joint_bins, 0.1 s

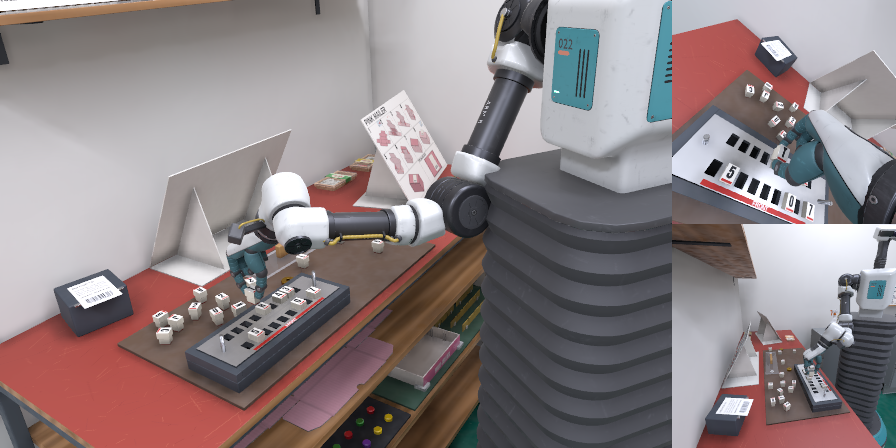R joints 24 -7 77 -37 -81 57, 541 -262 110, -1 1 -100, 56 -83 -1, 11, tips 15 29 124, 15 63 125, 7 45 62, -10 43 56, -22 41 51. Torso joints 444. Base. Camera 656 676 637, -27 -88 -40, -94 33 -7

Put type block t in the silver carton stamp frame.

130 127 120 127 135 131 0 128 128 128 128 128 128 128 128 128 128 128 128 128 128 128 128 128 128 128
